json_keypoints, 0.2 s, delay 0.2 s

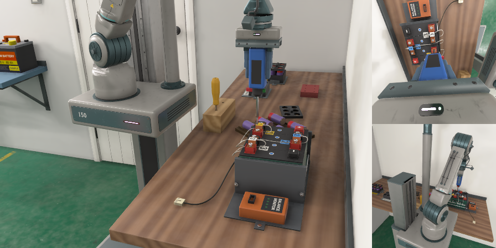R 97 513 307, 1 0 -100, 7 -100 0, 42. Base. Camera 1020 777 583, -81 -43 -40, -45 89 -6
{"arm": {"points": [96.2, 512.6, 427.1, 95.1, 543.7, 307.1, 99.6, 482.2, 307.0]}, "base": [0.0, 0.0, 0.000]}

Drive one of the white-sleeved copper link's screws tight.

{"arm": {"points": [132.0, 515.9, 423.8, 132.0, 542.0, 303.8, 134.4, 490.3, 303.7]}}
